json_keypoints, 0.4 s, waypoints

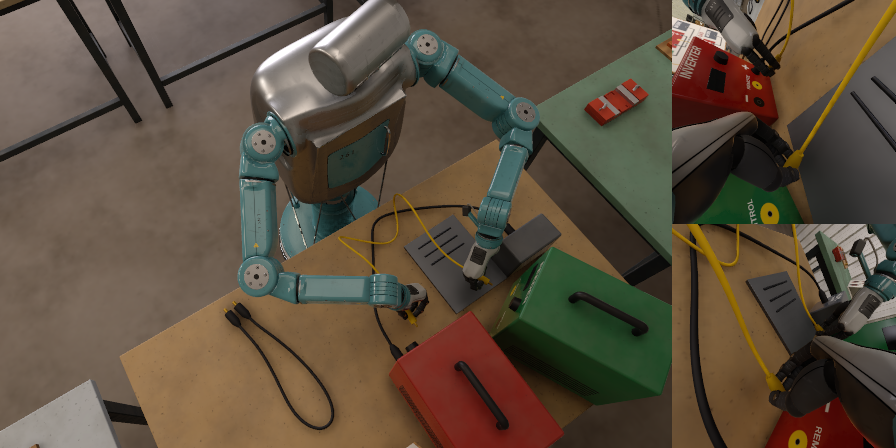R 550 -131 71, 31 -17 -94, 1 99 -17, 12, tips 15 34 123, 21 61 125, 4 60 125. L 582 84 71, 28 25 -93, -36 92 14, 11, tips 14 -33 125, 21 -59 126, 4 -59 126. Base. Camera 710 -458 1334, -35 23 -91, 58 82 -1
{"right": {"points": [513.6, -111.6, 183.4, 550.1, -147.0, 73.5, 550.4, -115.9, 68.1], "thumb": [14.8, 34.0, 123.5], "index": [20.8, 61.2, 124.9], "middle": [3.6, 59.9, 125.0]}, "left": {"points": [549.3, 54.3, 182.0, 576.7, 98.7, 72.8, 588.0, 69.9, 68.5], "thumb": [13.8, -32.9, 124.6], "index": [21.1, -59.3, 126.1], "middle": [3.8, -59.1, 126.2]}, "base": [0.0, 0.0, 0.000]}

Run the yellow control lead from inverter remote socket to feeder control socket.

{"right": {"points": [513.3, -111.7, 181.7, 550.3, -141.3, 71.0, 550.5, -121.6, 67.6], "thumb": [16.8, 46.0, 119.5], "index": [20.8, 53.2, 121.8], "middle": [4.6, 55.9, 124.0]}, "left": {"points": [549.1, 53.0, 181.1, 578.8, 92.2, 71.2, 586.1, 73.8, 68.4], "thumb": [15.8, -50.9, 118.6], "index": [20.1, -48.3, 122.1], "middle": [4.8, -51.6, 123.2]}, "base": [0.1, -0.2, 0.000]}
